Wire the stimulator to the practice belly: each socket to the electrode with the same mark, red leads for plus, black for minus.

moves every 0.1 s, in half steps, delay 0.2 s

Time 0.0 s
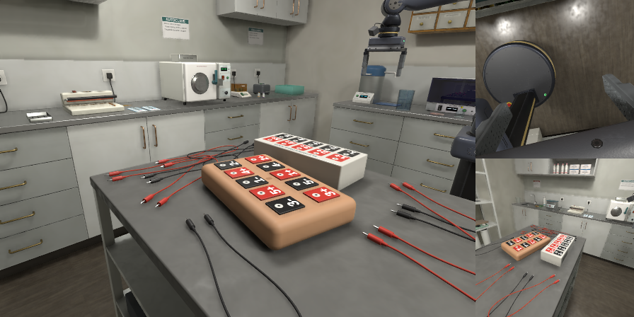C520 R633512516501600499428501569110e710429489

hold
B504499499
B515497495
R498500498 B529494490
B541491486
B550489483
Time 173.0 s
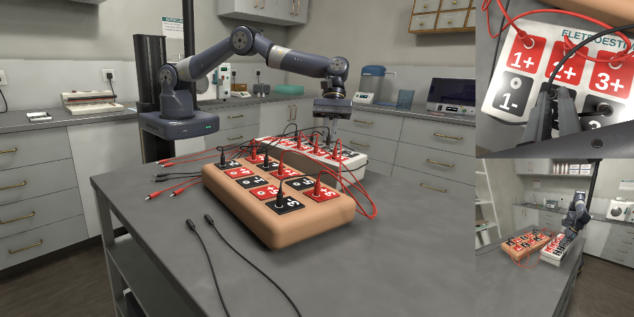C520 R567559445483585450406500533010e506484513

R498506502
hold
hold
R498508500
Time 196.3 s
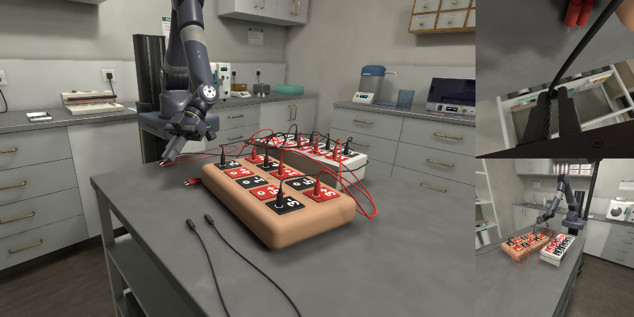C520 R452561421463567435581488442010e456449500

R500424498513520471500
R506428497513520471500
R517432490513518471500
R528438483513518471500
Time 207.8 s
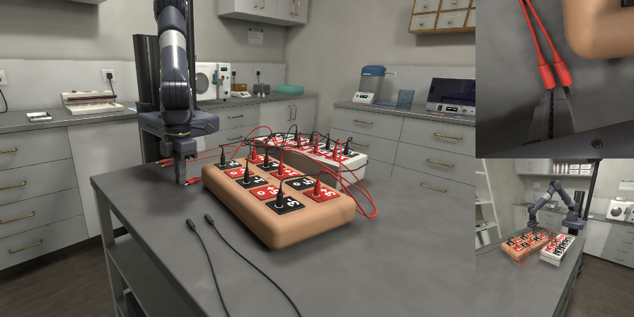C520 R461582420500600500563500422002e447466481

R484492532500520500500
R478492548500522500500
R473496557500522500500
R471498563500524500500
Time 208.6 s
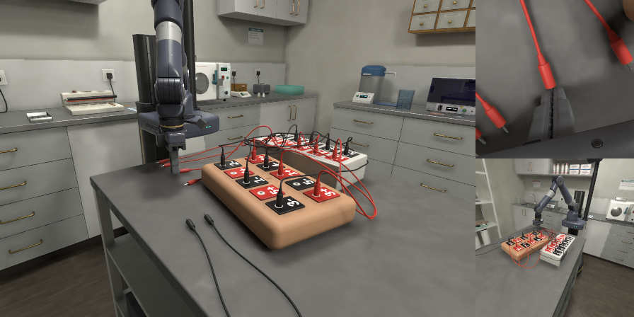C520 R452581438500600500538500407002e443455490

hold
R500498502500502500500
hold
hold
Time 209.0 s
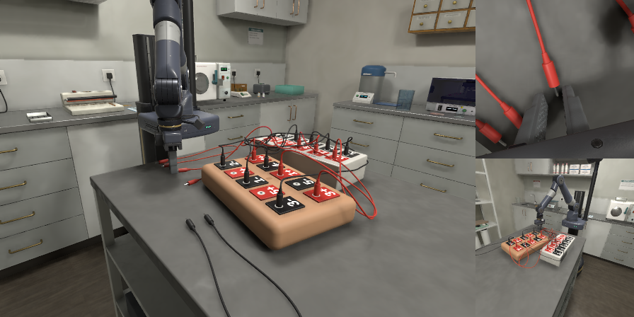C520 R451581441500600500532500405030e442454490

R502498502500498502500
R509488505492496513500
R517476508487494527500
R521472510484494534500
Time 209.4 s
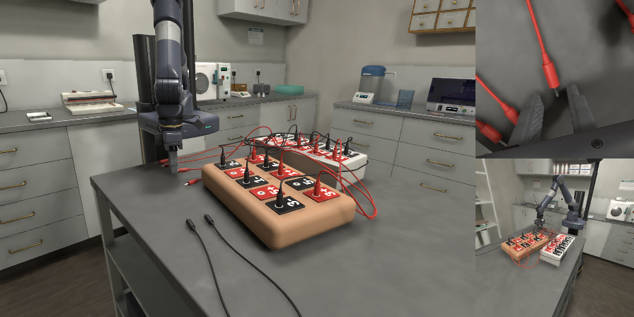C520 R452581441496600498533500406030e444453492

R523472513484494536500
R523476513484492534500
R521478510484492534500
R521480510484494534500
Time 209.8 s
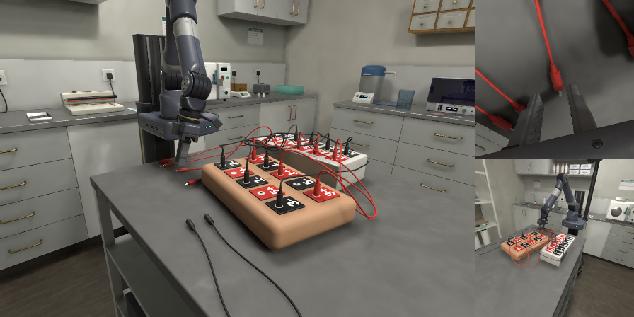C520 R457575444471595485539498408030e455450498

R523484513484494534500
R523488513484494534500
R523492513484494534500
R523494513484494534500
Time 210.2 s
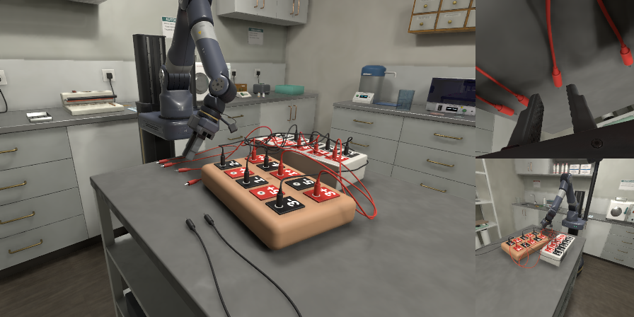C520 R462571446448581473544498410030e466452501

R523496513484492534500
R523500513484492534500
R521500512484494530500
R511500507490496519500
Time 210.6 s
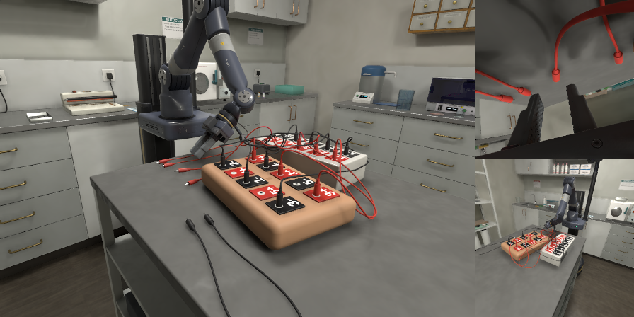C520 R467571449431561460550499413030e479460502

hold
hold
hold
hold
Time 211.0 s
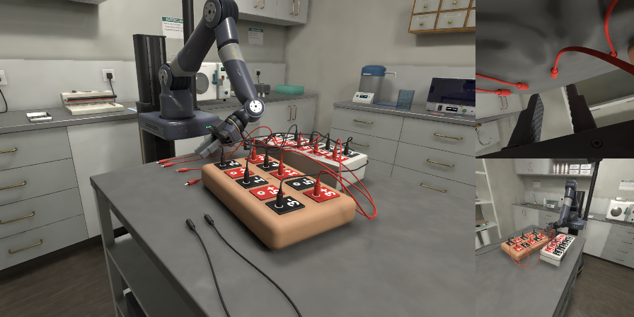C520 R469571449427553456552500414030e484464503

hold
R498500500
R496500500
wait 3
R476504485500504500500
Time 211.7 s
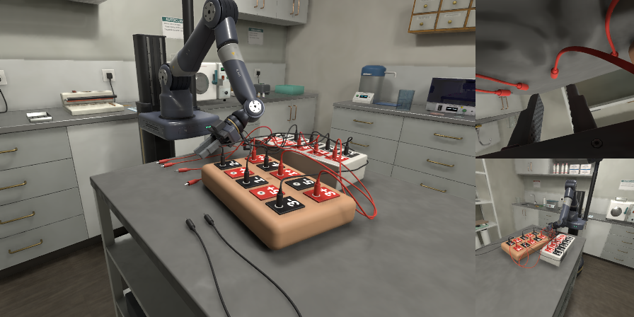C520 R468571449427553456551500414030e483464502

R451510470500506500500
R449518470500506500500
R460522477500506500500
R474528485
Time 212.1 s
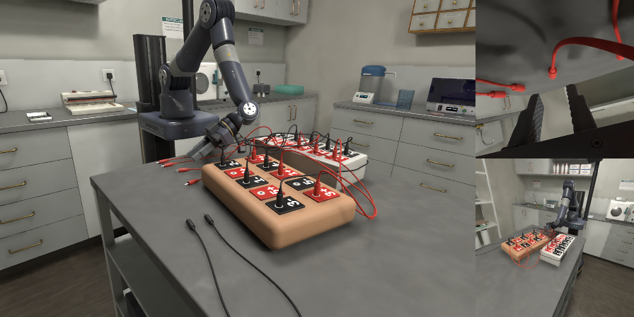C520 R461573445426553459548500412030e480466497

R485530490
R492524497
R496516500
R500508500
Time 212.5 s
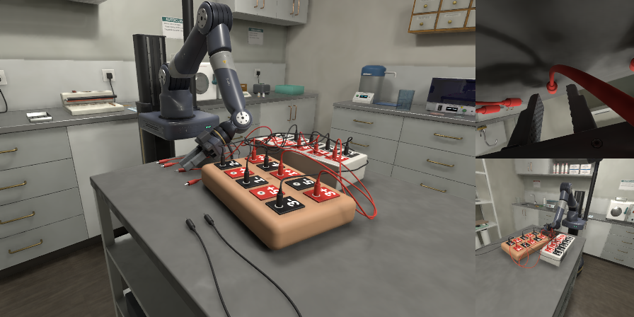C520 R457579442425553460547500412030e479471493

hold
hold
R500502502500500498470
hold
hold
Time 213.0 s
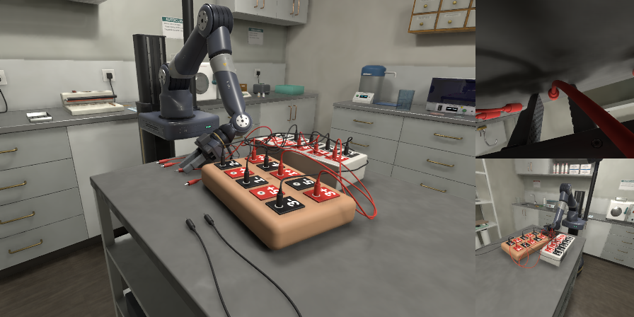C520 R457580442425553460547500412030e480471492

hold
hold
hold
hold
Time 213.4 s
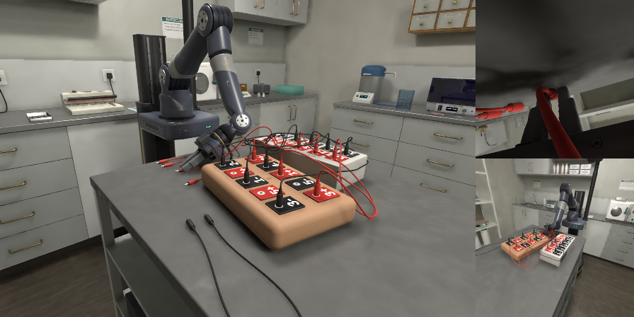C520 R457580442425553461547501412010e480471493

hold
R500480498
R498456498500498496500
R496430502508500487500
R496414502513502473500
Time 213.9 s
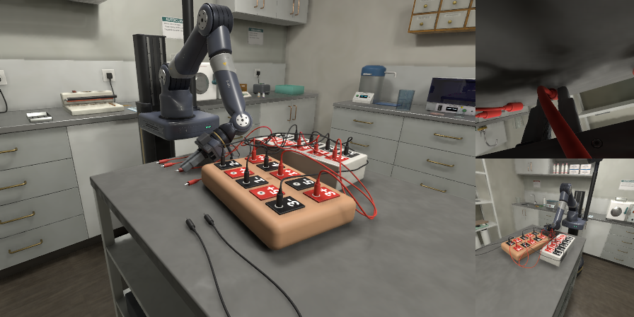C520 R457577442425553460547500412010e478467494

R494408501516502468500
R494406499516502466500
R498408498516502466500
R503410494516502468500
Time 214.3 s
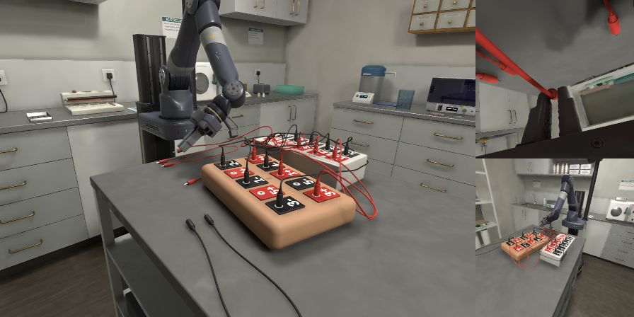C520 R457559442437571467546499411010e463447506

R514416483516502468500
R525422473516502466500
R539438458516502466500
R550456447516500468500
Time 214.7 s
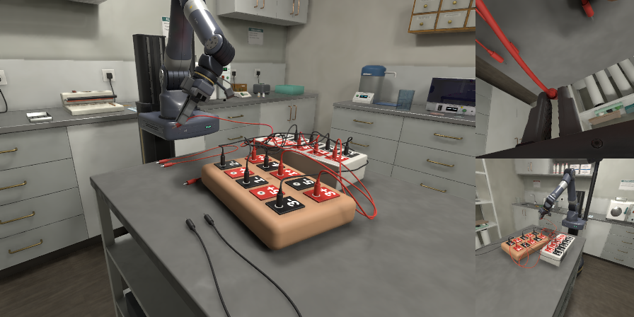C520 R459540439458588477544498410010e451438514

R559476440516500468500
R563490439516502466500
R564500437516502466500
R566504437516502466500
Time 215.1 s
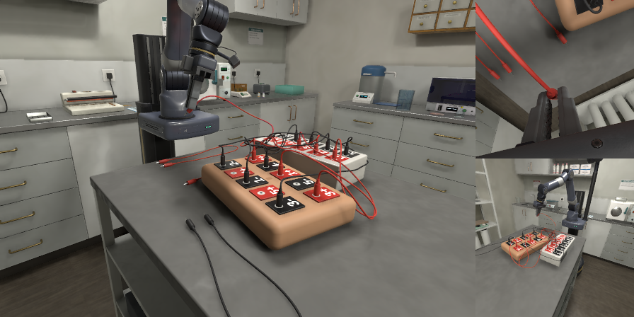C520 R471532427481598489543498410010e452444505

R566510437516502466500
R563516439514502465500
R559530442514502465500
R552544450514502465500
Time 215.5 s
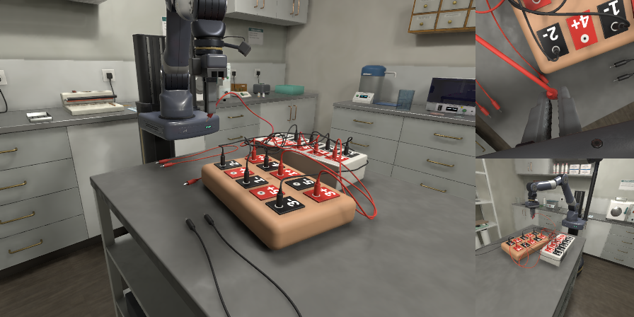C520 R486533413507600502541499409010e454459488

R536568464516502466500
R520582482516502466500
R507574495514502465500
R502556500514502467500
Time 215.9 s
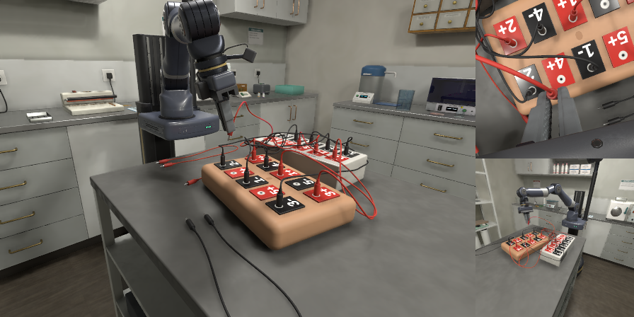C520 R496545403532594514540500408010e453479475

R500532502508502481500
R500510502503500494500
hold
hold
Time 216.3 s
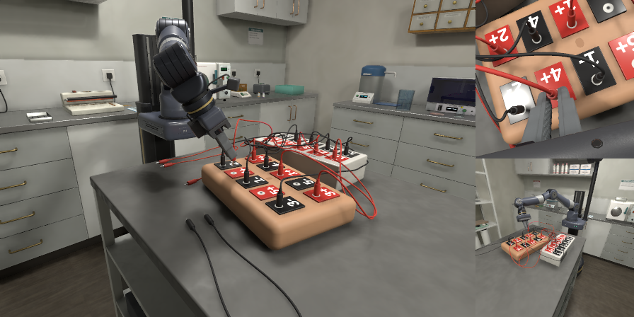C520 R496556403549585520539500408010e450485471

hold
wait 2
R500498504
hold
hold
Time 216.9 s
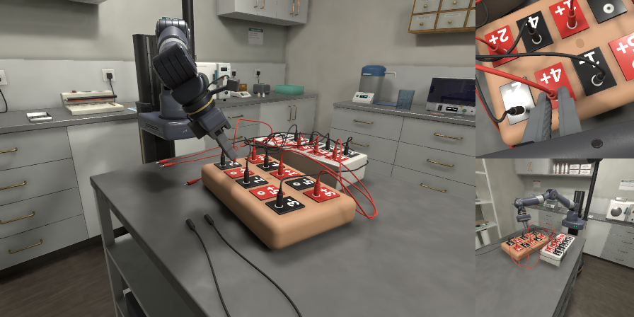C520 R497556403549585521539500408010e450485471

hold
R500508502
R500518502
R500520502
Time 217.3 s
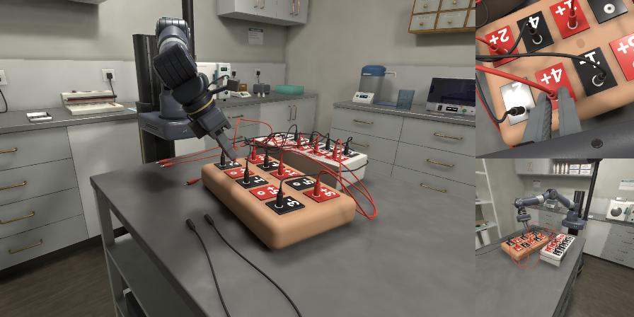C520 R497556403549585521539500408010e450485471

R500512502
R500508502
R500508502
R500510502
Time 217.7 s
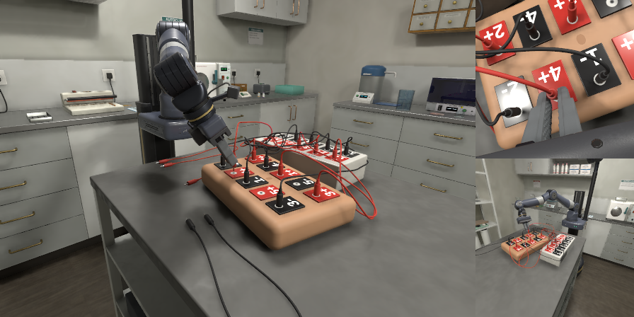C520 R497560403549585521539500408010e450486471

R500510502
R500512502
R500518502
R500526502
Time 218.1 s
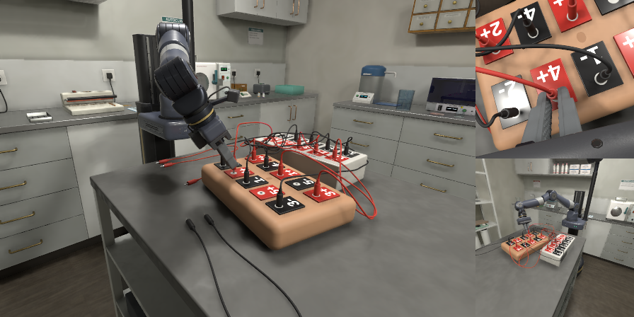C520 R497562403549585521539500408010e450488470

R500528502
R500528502
hold
hold
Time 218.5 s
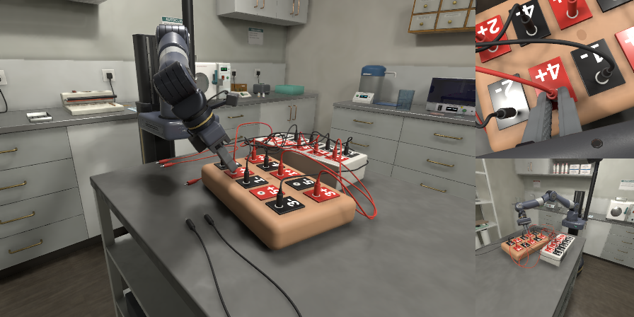C520 R497564403550584521539500408010e450489470

R500510502
R500500502
R500496502
R500494502
hold
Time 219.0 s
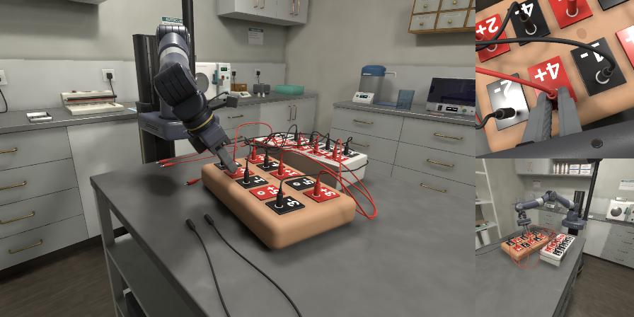C520 R497564403549585521539500408010e450489470

hold
R500494502500500500517
hold
R498496502
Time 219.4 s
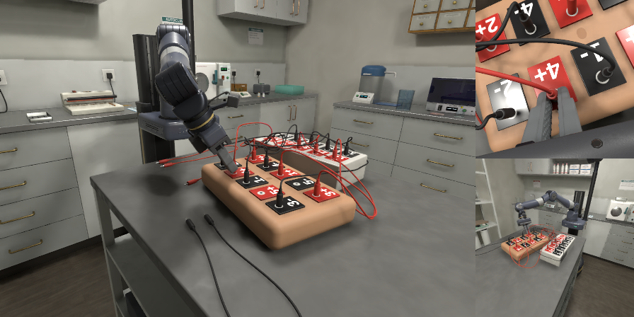C520 R497564403549585521539500408015e450488470

hold
R492488499500500500491
R482470496
R473444493
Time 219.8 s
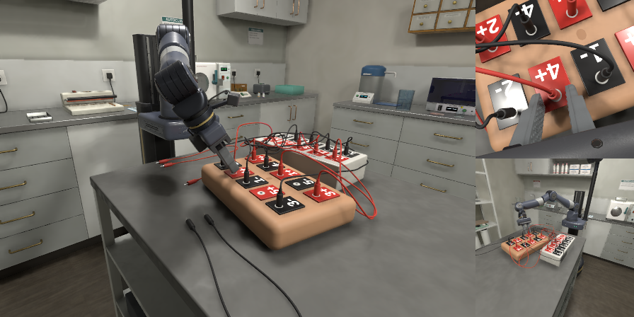C520 R496562403548585521539500408026e450488470

R471422491
R463424506495496506500
R448442534490488515500
R437464557485484522500
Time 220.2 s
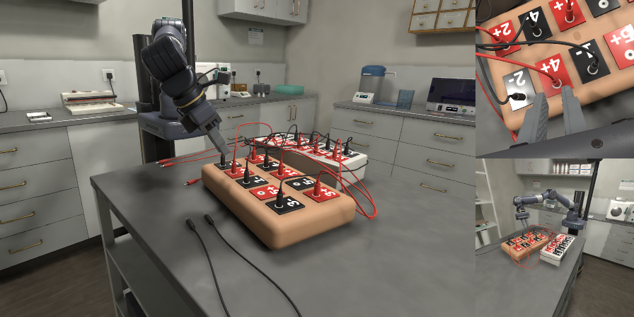C520 R490548402547586520540500408018e447482472

R432484567485482524500
R432504567485480524500
R432522563485480524500
R446544552483482526500
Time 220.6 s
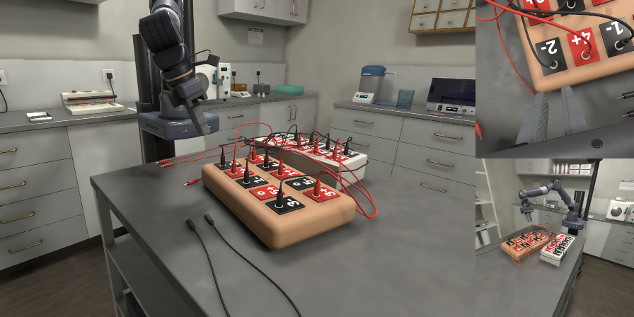C520 R475544415529594515552497415018e444460485

R466570534483482526500
R486578517485482526500
R496566504485482526500
R500540500488486519500
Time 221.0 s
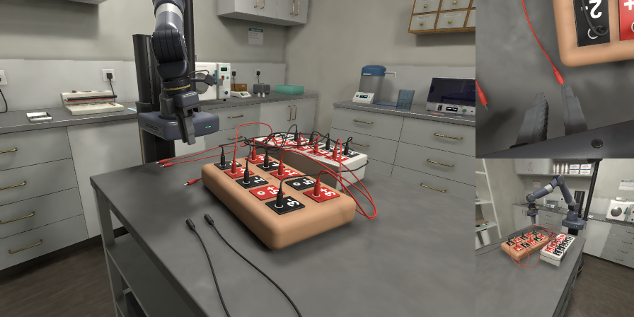C520 R467558423509599506564499423018e446455490

R500516502
R498502502498498502500
hold
hold
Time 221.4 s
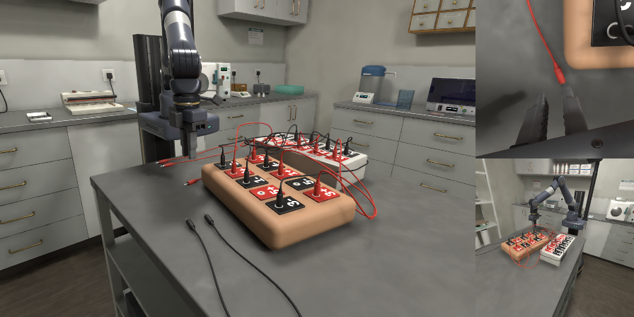C520 R467563423500600500569500428018e449456490

R495512491500496500500
R492526483500494500500
R494542483500496500500
R497550488
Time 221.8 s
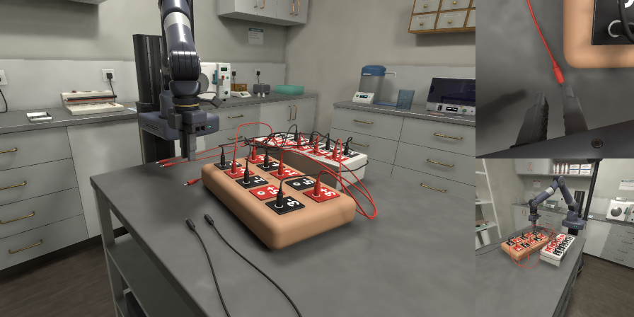C520 R466566421500600500571500430018e449458487

R499552494
R500548498
R502536500
R500526500
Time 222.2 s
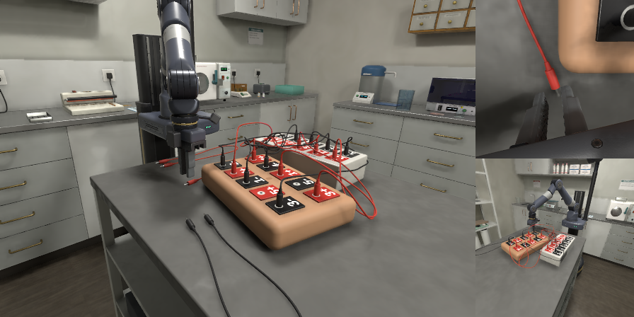C520 R466578419500600501571500430018e450465482

R500514502
R500506502
hold
hold
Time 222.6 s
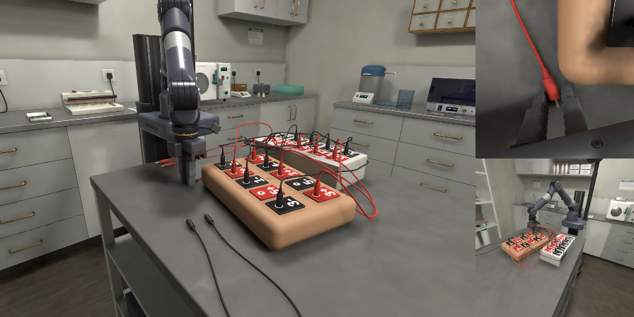C520 R466582419500600500571500430018e450467481

R498498502500500500481
hold
hold
hold
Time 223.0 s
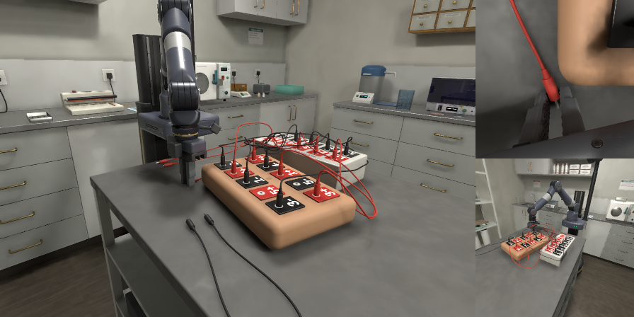C520 R466582419500600500571500430011e450467481

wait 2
R494494515500502500500
R486490531500506500500
R481492546500508500500
R477498556500508500500
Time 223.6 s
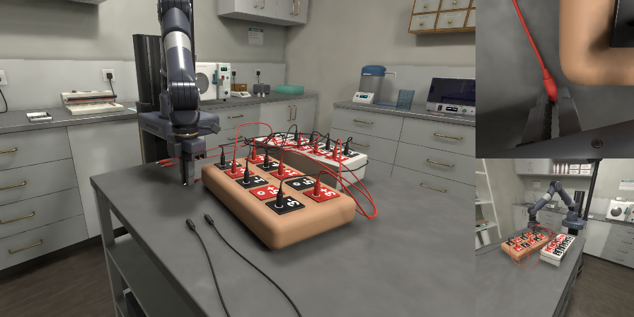C520 R465581421500600500571500429010e449465482

R478502552500508500500
R482504538500506500518
R490504521500504500500
hold
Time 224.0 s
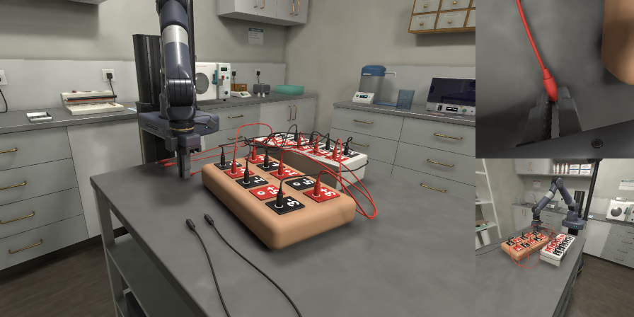C520 R461581431500600500566500425010e447459487

hold
hold
hold
R502496502498500502500
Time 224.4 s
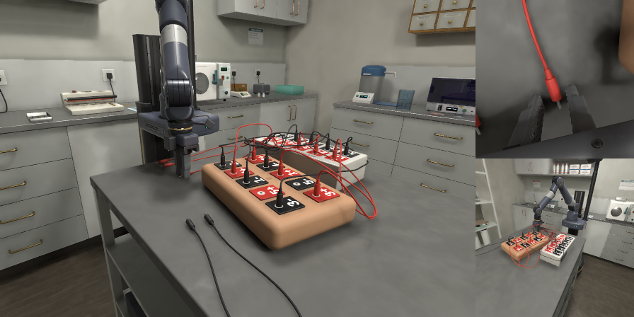C520 R460581433500600500565500424028e447458487

R505486507489498511500
R511476511479496522500
R514472516475496527500
R514474516475498527500
